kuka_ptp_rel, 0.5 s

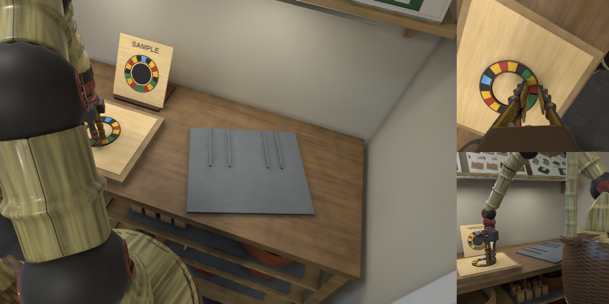R joints -50 36 38 73 0 32 98, 431 474 941, 0 0 -100, -75 -66 0, 21. Torso joints 415. Base. Camera -10 -185 1768, 60 24 -76, 49 -86 11

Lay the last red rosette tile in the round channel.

PTP_REL {A1 -0.09, A2 -0.16, A3 0.05, A4 0.12, A5 -0.04, A6 -0.06, A7 0.10}
GRIP(32.5)
